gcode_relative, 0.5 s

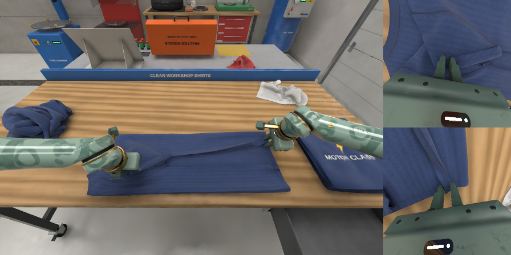R 556 -310 846, 39 0 -92, 92 1 39, 17. L 437 210 852, 36 0 -93, 0 -100 0, 11. Base. Head 0 46. Camera 164 0 1333, 70 0 -72, 0 -100 0

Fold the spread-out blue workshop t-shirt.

T1 G91 G1 X-23.3 Y-0.1 Z0.5 A0.0 B9.8 C0.0 S25.9
T2 G91 G1 X-17.2 Y-0.1 Z0.2 A0.0 B7.2 C0.0 S15.9
